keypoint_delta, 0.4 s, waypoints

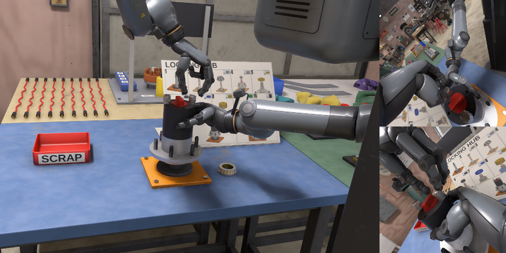R -1 341 931, -95 26 -15, -15 0 99, 77, tips 17 1 124, 28 94 125, 6 95 125, -17 94 121. L 30 259 941, 0 100 1, -100 0 -5, 27, tips 17 -25 124, 25 -68 125, 6 -69 125, -13 -40 66. Base. Camera 505, 3 36 93, 100 -8 0

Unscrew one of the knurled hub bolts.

R501500500497499515501500486t503543495i500475500m500486499r497494500 L501502502517500532481501465t500500499i500500500m500500500r500500500 B500500500
